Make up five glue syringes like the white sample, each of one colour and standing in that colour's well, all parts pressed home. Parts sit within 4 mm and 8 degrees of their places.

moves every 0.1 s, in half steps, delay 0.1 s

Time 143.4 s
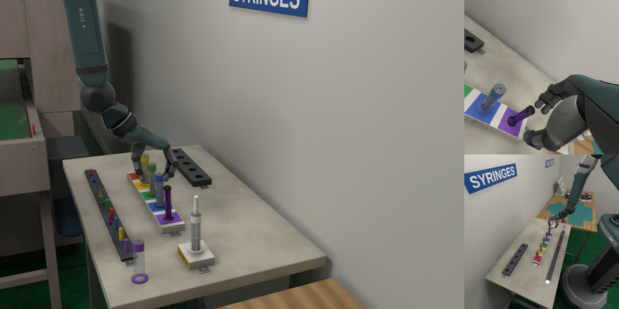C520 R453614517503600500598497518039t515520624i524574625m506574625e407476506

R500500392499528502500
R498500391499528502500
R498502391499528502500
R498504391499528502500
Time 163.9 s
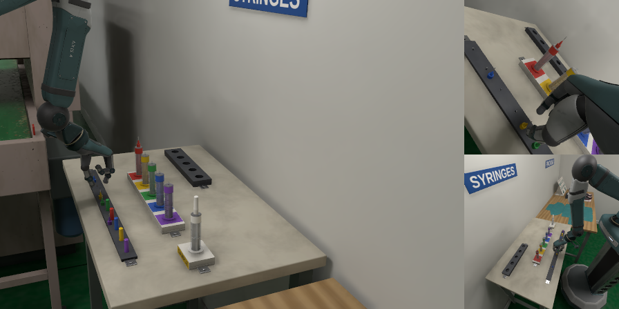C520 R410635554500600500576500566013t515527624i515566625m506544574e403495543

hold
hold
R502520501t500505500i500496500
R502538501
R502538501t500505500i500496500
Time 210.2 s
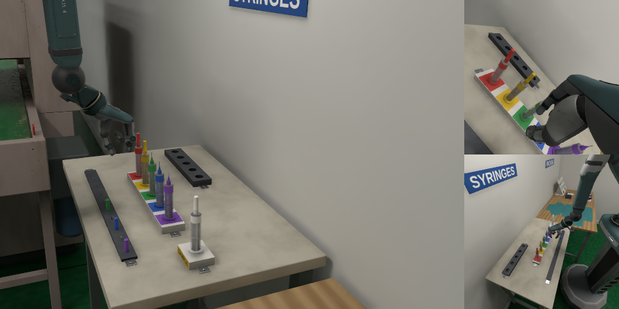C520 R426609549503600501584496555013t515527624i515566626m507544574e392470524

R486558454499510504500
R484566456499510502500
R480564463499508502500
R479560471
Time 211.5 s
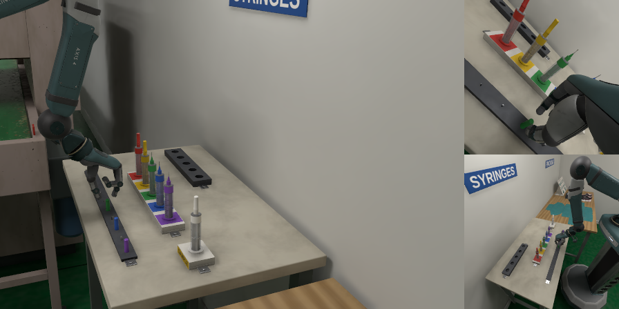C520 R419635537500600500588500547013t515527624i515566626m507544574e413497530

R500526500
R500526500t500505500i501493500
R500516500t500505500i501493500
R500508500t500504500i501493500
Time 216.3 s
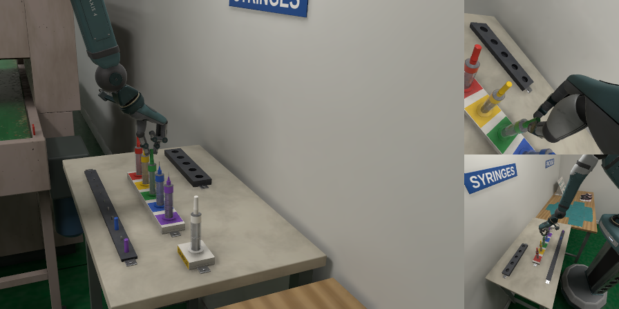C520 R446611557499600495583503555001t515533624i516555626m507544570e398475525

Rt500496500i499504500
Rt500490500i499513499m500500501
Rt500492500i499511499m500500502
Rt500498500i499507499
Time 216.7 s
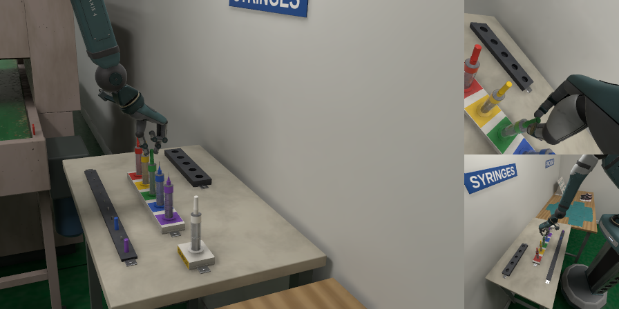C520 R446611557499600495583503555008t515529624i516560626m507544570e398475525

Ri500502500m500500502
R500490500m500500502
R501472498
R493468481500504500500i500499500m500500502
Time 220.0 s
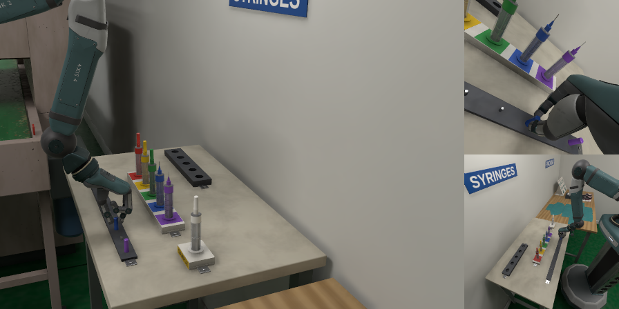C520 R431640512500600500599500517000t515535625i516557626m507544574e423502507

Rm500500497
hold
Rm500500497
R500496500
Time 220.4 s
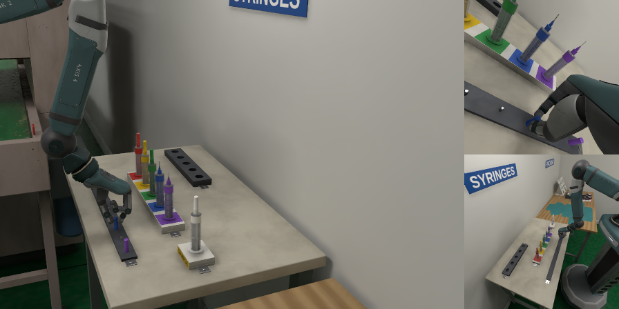C520 R430640512500600500599500517000t515535624i516557625m507544572e423502507

R500476500
R499452502
R501430504
R506418508500498500500
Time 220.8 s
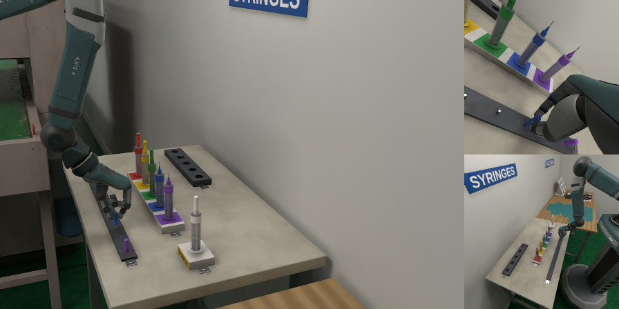C520 R431635512500600500599500517000t515535624i516557625m507544570e421496506

R519418514500496500500
R527422520500496500500
R528426527500494500500
R524432532500492500500
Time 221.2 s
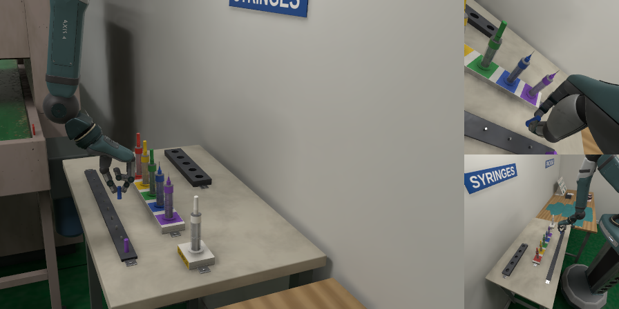C520 R434618515500600500598500519000t515535624i516557625m507544570e408478506

R523442536500492500500
R526454541500490500500
R540464555500488500500
R555472568500486500500
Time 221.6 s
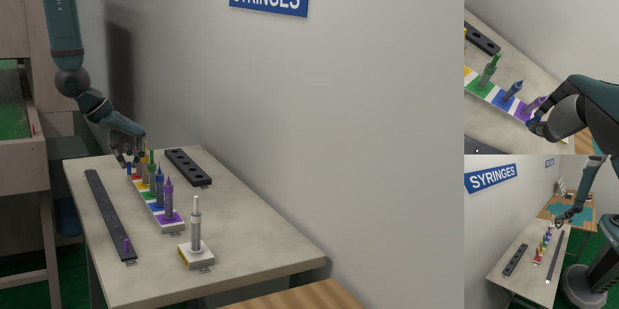C520 R439606522500600500597500525000t515535624i516557625m507544570e396467507

R560482572500488500500
R554494566500490500500
R538506549500492500500
R522512531
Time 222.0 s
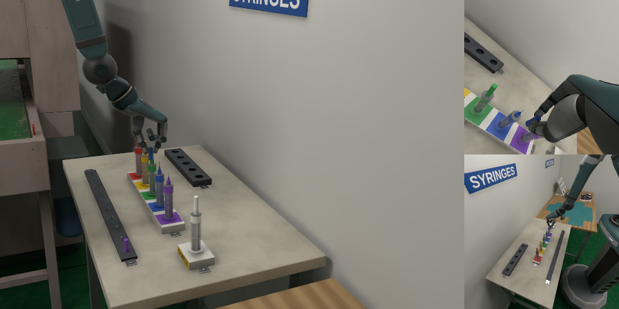C520 R451602535500600500594500534000t515535624i516557625m507544570e395467511

R508510515
hold
R499500502501500498500
hold
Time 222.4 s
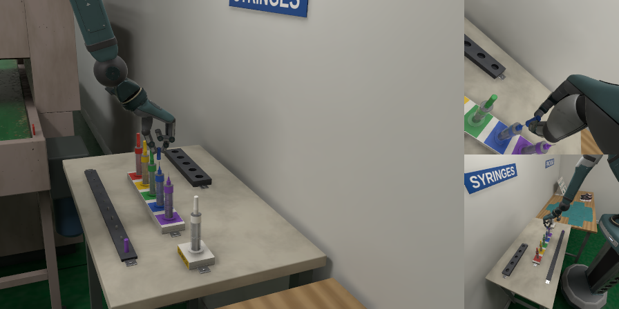C520 R454604539500600500593500536000t515535624i516557625m507544570e397469513

R500500500500500500500
hold
hold
R498506499501498496500
R498514499500498494500
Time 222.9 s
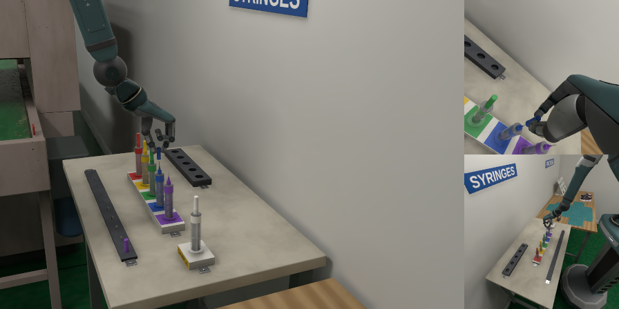C520 R454604539500600500593500536000t515535624i516557625m507544570e397469514

R498524499
R500528500501500498500
R500524500
R500520500
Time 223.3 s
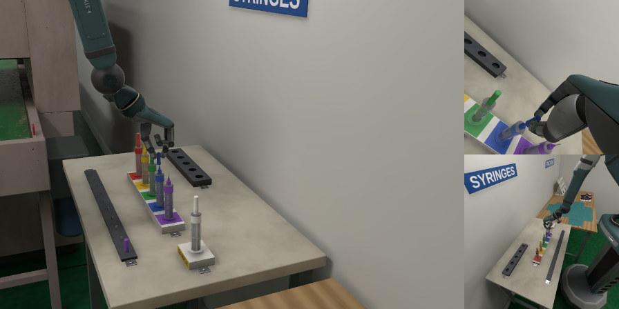C520 R454608539503600501593497537000t515535624i516557625m507544570e400473515

R500512500
R500508500
hold
Rt501503500
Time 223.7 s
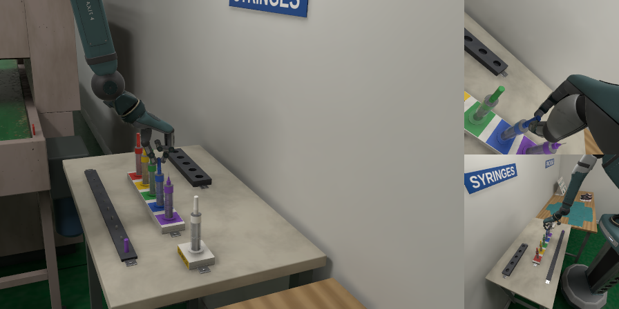C520 R454611539503600501593497537000t515535624i516557625m507544570e403475516

hold
hold
Rt500501500i500498500
Rt500500499i500499500
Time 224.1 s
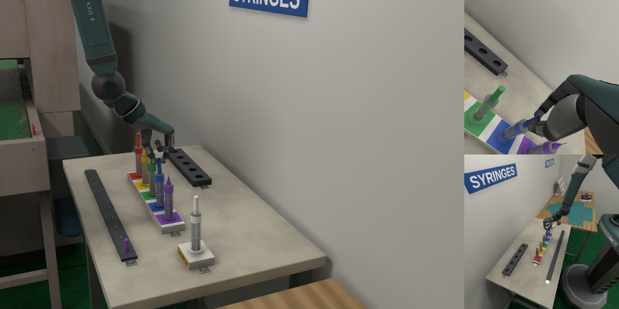C520 R454611539503600501593497537000t515535624i516557625m507544570e403475516

Rt500498500i500502500
Rt500496499i500504499
Rt500493500i499509500m500500501
Rm500500502
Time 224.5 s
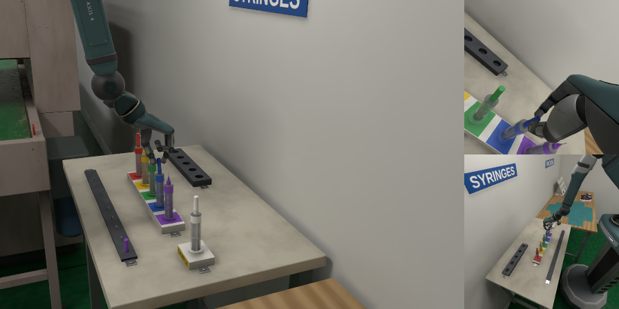C520 R454611539503600501593497537003t515533624i516558625m507544570e403475516

Rm500499503
Rm499500502
R501490498m499500502
R500474500
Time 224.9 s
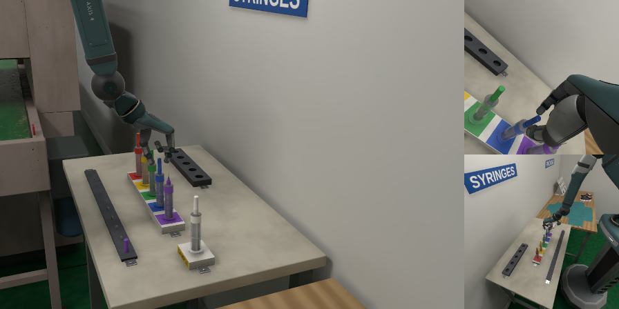C520 R454611539503600501593497537012t515528624i515566626m507543572e403475516

R496468486500502500500
R490478464500508500500m500500501
R487490438500514500500
R482498418499518502500
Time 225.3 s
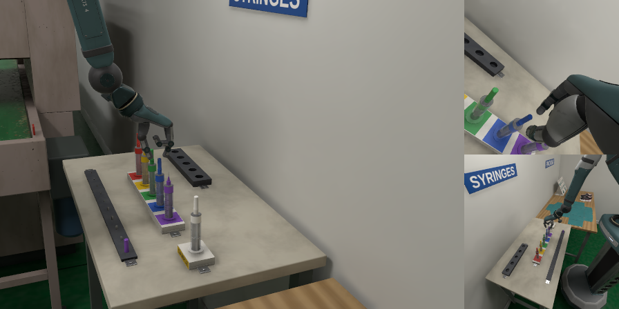C520 R453606536503600501594497534013t515527624i515567626m506544574e399471513

R478502404499522502500
R477506400499526502500
R478514398499526502500
R480522398499526502500
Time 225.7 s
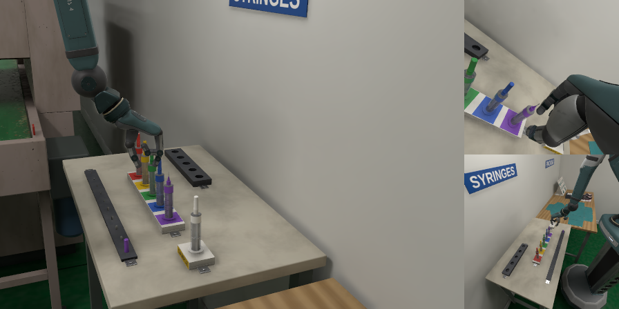C520 R448606518502600501598498519013t515527624i515567626m506543574e399469504

R481534401499526502500
R481544407499526502500
R482558418499522502500
R485572429499518502500
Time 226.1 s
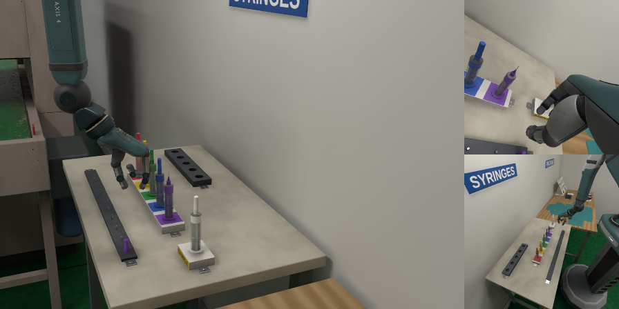C520 R444613498501600501600499500013t515527624i515567626m506543574e405473494

R490578447499514502500
R493574467500510500500
R495562482
R498546491
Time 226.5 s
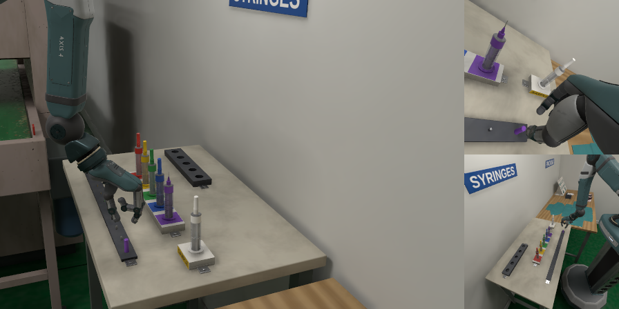C520 R442628488500600500599500489013t515527624i515567626m506543574e416487486

R499528496
R501512498500500500500
hold
hold
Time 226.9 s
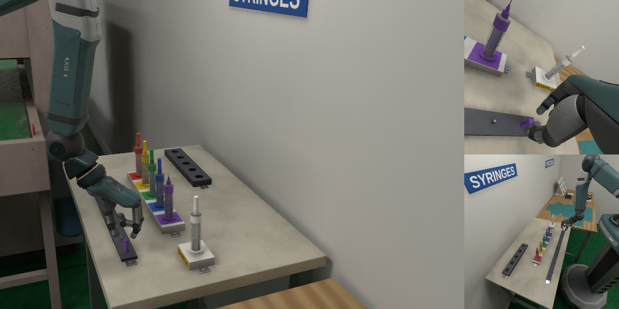C520 R441635486500600500599500488013t515527624i515567626m506543574e421495485

R500512500t500505500i500494500
R499526502
R499526502i500494500
R502518501t500504500i501494500
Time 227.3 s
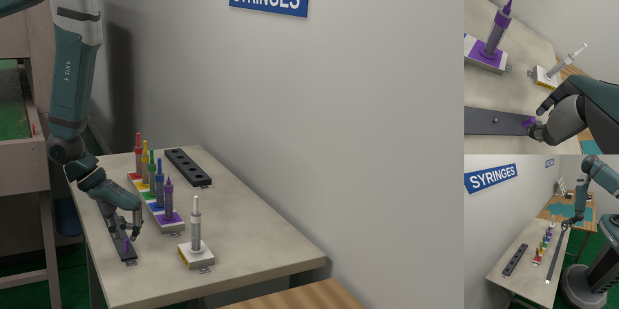C520 R441638487500600500599500488008t515530624i515563626m506543574e422497485

Rt500504500i501494500
R500502500i501494500
Rt500504500i501493499
Rt500502500i500496499
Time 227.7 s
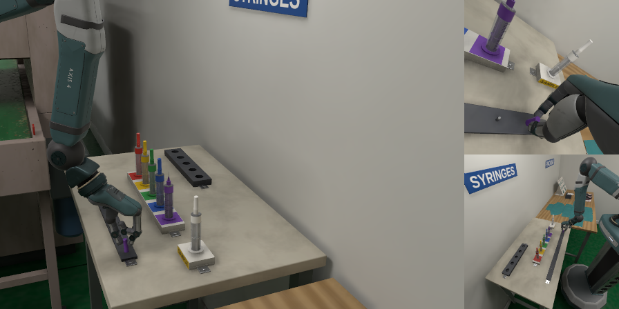C520 R442640487500600500599500488002t515534624i516557626m506544574e423500485

Rt500503499i500496498m500500498
Rm500500497
hold
Rm500500497
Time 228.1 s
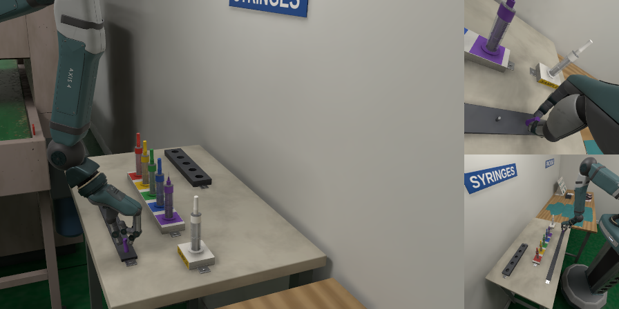C520 R442640487500600500599500489001t515534625i516556626m506544573e423500485

R500496500
R500476500
R501448502499498502500
R504420507499496504500
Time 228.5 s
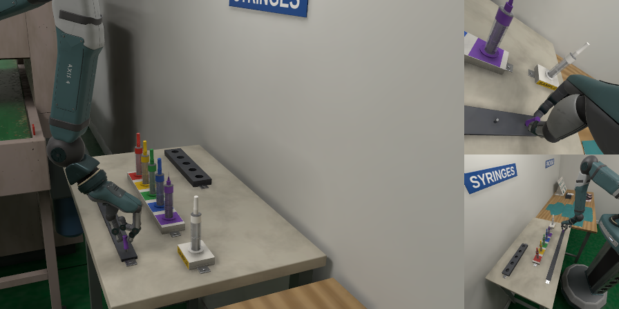C520 R442637487500600500599500489001t515534624i516556625m506544570e422498485

R508400515499494504500
R516394530499490504500
R525400545498484506500
R535416560498480508500
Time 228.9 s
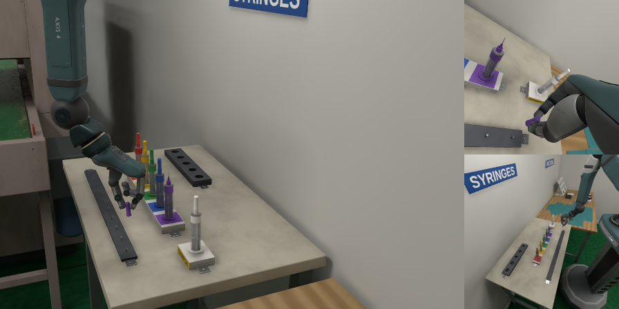C520 R444616491497600499600503495001t515534624i516556625m506544570e409478489

R545430575498478508500
R551450590498476506500
R553468597498474506500
R550486592499476504500
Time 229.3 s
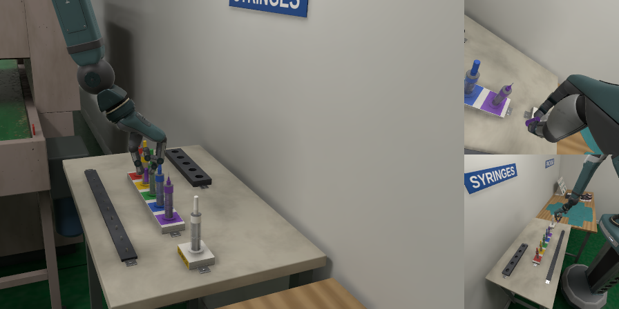C520 R453603507493600497599507512001t515534624i516556625m506544570e397466497

R545496582499482504500
R532506561499488502500
R519512541500492500500
R508510521
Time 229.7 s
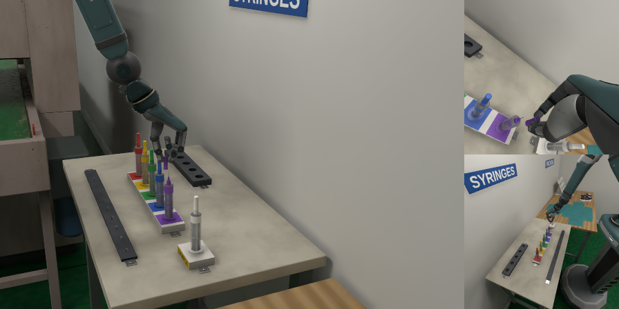C520 R461603521491599495597510524001t515534624i516556625m506544570e399469504

hold
hold
hold
R498506501501500496500
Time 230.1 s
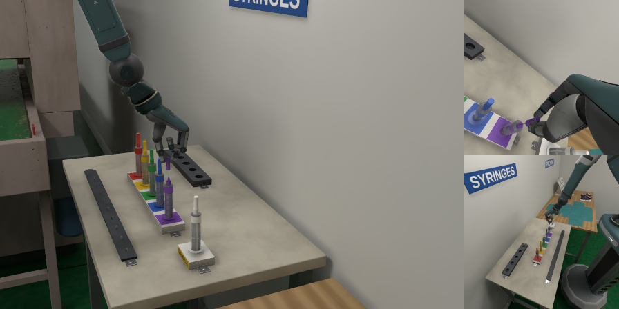C520 R462604523491599495596510525001t515534624i516556625m506544570e400470506

R498514501502500492500
R498522499
R498526499
R501524498
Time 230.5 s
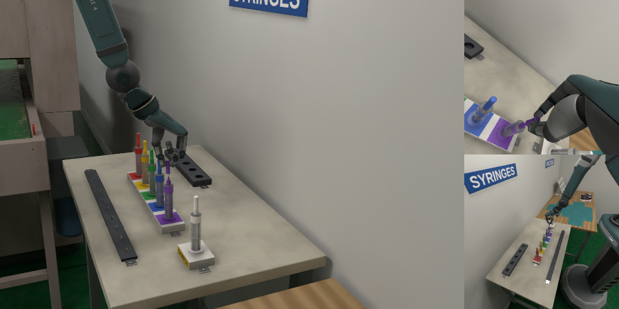C520 R462607523494600496597506525001t515534624i516556625m506544570e402472506

R500520500
R500512500
R498508499
hold
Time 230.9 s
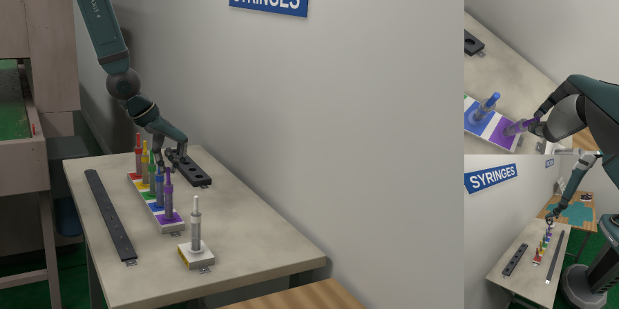C520 R462610523494600496597506525001t515534624i516556625m506544570e405474507

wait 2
Rt500502500i500499500
Rt500501500i500499500
Rt500498500i500502500
Rt500495500i500504500
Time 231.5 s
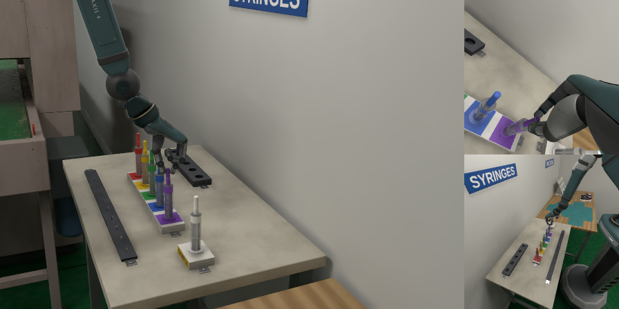C520 R462611523494600496597506525002t515534625i516557626m506544570e405475507

Rt500496500
Rt500498500i499504500
Rt500501500i499503500m500500502
hold
